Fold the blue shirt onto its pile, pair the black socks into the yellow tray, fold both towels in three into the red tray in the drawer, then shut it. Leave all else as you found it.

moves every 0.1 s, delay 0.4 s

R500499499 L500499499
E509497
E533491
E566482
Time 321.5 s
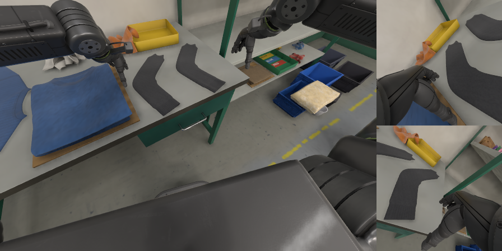C558 R547562357500600500476500597080t513490603i518589604m503590605r489590602l476588586e613527289 L444573348500600500525500403080t513510603i518411604m503410605r489410602l476412586e396521272 E486558

L499500499 E599472
E624465
E636462
E633463
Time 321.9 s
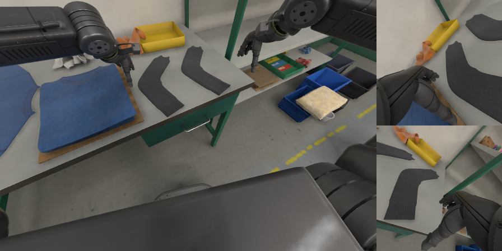C557 R556562353500600500483500598080t513490603i518589604m503590605r489590602l476588586e617528280 L452573352500600500518500402080t513510603i518411604m503410605r489410602l476412586e399521279 E490557

E614469
E583477
hold
hold
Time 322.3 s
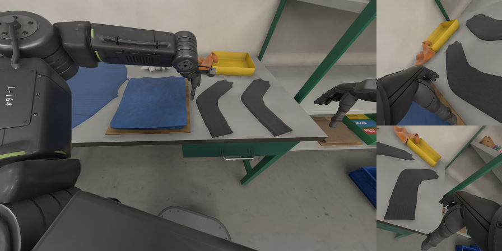C549 R608565308500600500534500594080t513490603i518589604m503590605r489590602l476588586e626530215 L518576358500600500467500406080t513510603i518411604m503410605r489410602l476412586e435524321 E519549

hold
hold
hold
hold
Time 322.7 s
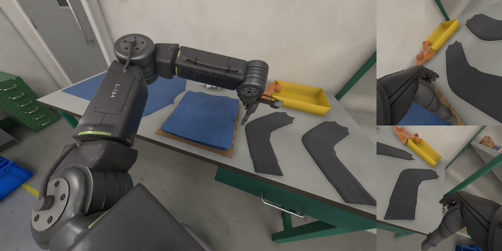C543 R628567265500600500564500577080t513490603i518589604m503590605r489590602l476588586e613532172 L560578344500600500436500423080t513510603i518411604m503410605r489410602l476412586e470526337 E539543

hold
L499498499
R499496500e500496501 L499496499e501497500
R499491500e500491501 L499491500e501492500
R498485500e500485501 L499485500e501486500
R498479500e500480501 L499479500e501481500
R498474499e500476501 L499474499e501477500
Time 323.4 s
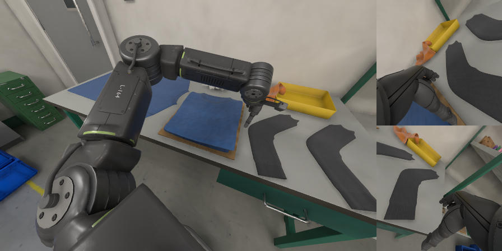C543 R629567264500600500565500576080t513490603i518589604m503590605r489590602l476588586e612533170 L562578343500600500435500424080t513510603i518411604m503410605r489410602l476412586e472526337 E540543

R499469499e500473502 L499469499e500474500
R499468499e500472502 L499469500e500473500
R499470500e500472502 L499471500e500473500
R499473500e500473502 L499473500e501474500
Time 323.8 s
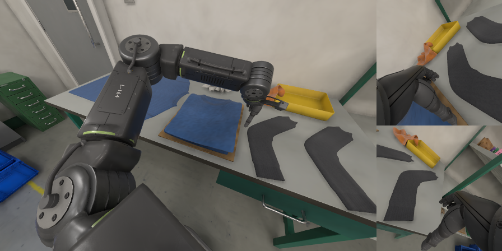C543 R629567264500600500565500576080t513490603i518589604m503590605r489590602l476588586e612532170 L562578343500600500435500424080t513510603i518411604m503410605r489410602l476412586e472525337 E540543

R499475500e500474501 L499475499e501475500
R499474500e500475501 L499474499e501476500
R499476499e501476501 L499476499e501477501
R499473499e501474501 L499473500e501475500
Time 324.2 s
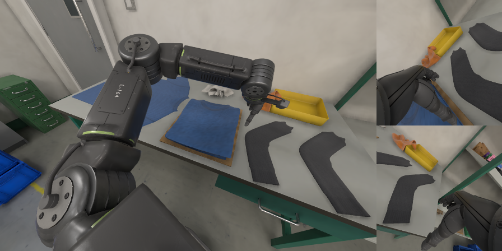C543 R629565264500600500565500576080t513490603i518589604m503590605r489590602l476588586e612531171 L562576343500600500435500424080t513510603i518411604m503410605r489410602l476412586e471524337 E540543

R499473499e500473501 L499473500e501474500
R499473500e500473501 L499473500e500474500
R499474500e500474501 L498475499e501475500
R499475500e501475501 L498475500e501476501
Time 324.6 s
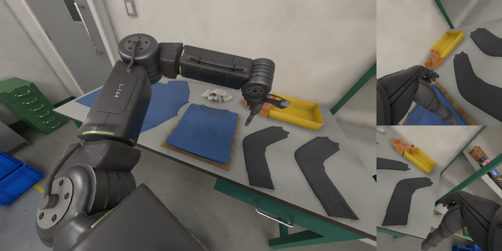C543 R629565264500600500565500576080t513490603i518589604m503590605r489590602l476588586e612532171 L562576343500600500435500424080t513510603i518411604m503410605r489410602l476412586e471525337 E540543

R499474500e501473501 L499474500e501475501
R498471500e500471501 L499471500e501473500
R498472499e500472501 L499472499e501473500
R498472499e500473501 L499472499e501473500
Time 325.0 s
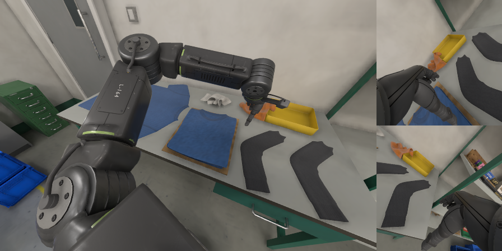C543 R629565264500600500565500576080t513490603i518589604m503590605r489590602l476588586e612532171 L562576343500600500435500424080t513510603i518411604m503410605r489410602l476412586e471525337 E540543

R499473499e500473501 L499473499e501474500
R499473500e500474501 L499474500e501475500
R499474500e500475502 L499475500e501476500
R499476500e501476501 L498476500e501477500
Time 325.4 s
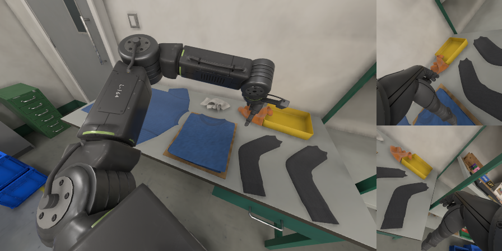C543 R629565264500600500565500576080t513490603i518589604m503590605r489590602l476588586e612532170 L562576343500600500435500424080t513510603i518411604m503410605r489410602l476412586e471525337 E540543

R499475500e501475501 L498475499e501476500
R499474499e500474501 L498474499e501475500
R498475499e500474501 L499475500e501476500
R498477499e501476501 L499477500e501477501
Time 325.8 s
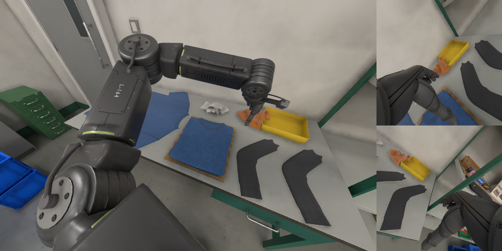C543 R629565264500600500565500576080t513490603i518589604m503590605r489590602l476588586e612531171 L562576343500600500435500424080t513510603i518411604m503410605r489410602l476412586e471524337 E540543

R498481500e501477501 L499482500e502478501
R499486500e501482501 L499487499e502484501
hold
hold
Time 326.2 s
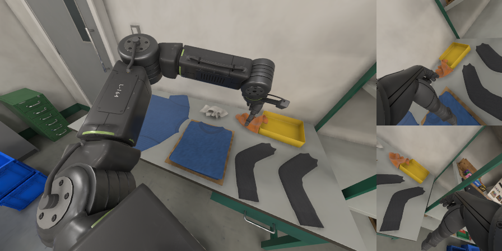C543 R629565264500600500565500576080t513490603i518589604m503590605r489590602l476588586e612531170 L562576342500600500435500424080t513510603i518411604m503410605r489410602l476412586e471524337 E540543

hold
hold
L498498500 B500502500
B500506501
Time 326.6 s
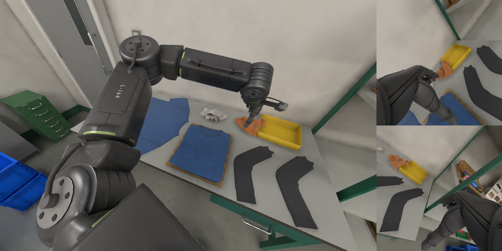C543 R629567264500600500565500576080t513490603i518589604m503590605r489590602l476588586e612533170 L562578342500600500435500424080t513510603i518411604m503410605r489410602l476412586e472526337 E540543

B500512503
B499520505
B499527507
B499533508
B499539510
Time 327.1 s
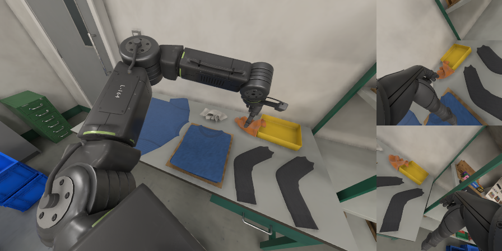C543 R629567264500600500565500576080t513490603i518589604m503590605r489590602l476588586e611533171 L562578343500600500435500424080t513510603i518411604m503410605r489410602l476412586e471526338 E540543

B499545511
B498550512
B498554513
B498559515
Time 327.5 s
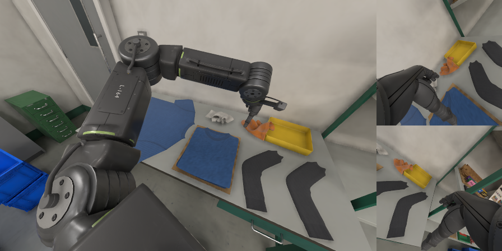C543 R628567264500600500565500576080t513490603i518589604m503590605r489590602l476588586e612532171 L561578343500600500435500424080t513510603i518411604m503410605r489410602l476412586e471526338 E540543

B498563516
B497566516
B497568517
B497571518
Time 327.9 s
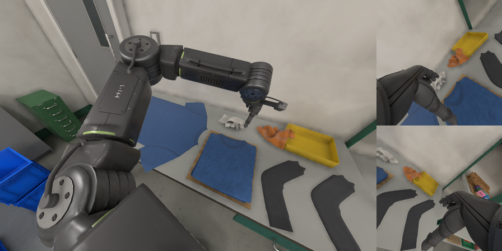C543 R629567264500600500565500576080t513490603i518589604m503590605r489590602l476588586e609532173 L561578343500600500435500424080t513510603i518411604m503410605r489410602l476412586e467526339 E540543

B498573518
B498573518
B497573518
B497573518
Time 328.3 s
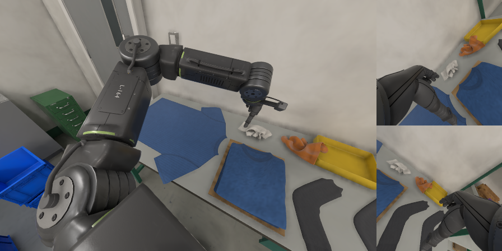C543 R629567264500600500565500576080t513490603i518589604m503590605r489590602l476588586e612532170 L562578343500600500435500424080t513510603i518411604m503410605r489410602l476412586e471526337 E540543

B497572518
B497570517
B497568517
B498565516
